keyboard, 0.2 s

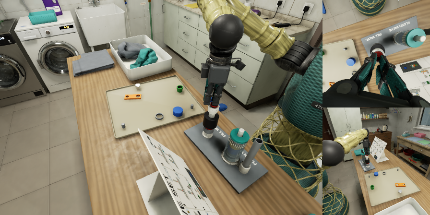R 166 400 480, 0 100 0, -13 0 -99, 11. Camera 612, -2 67 74, 100 3 0

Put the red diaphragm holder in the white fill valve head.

> d1 f7 x10
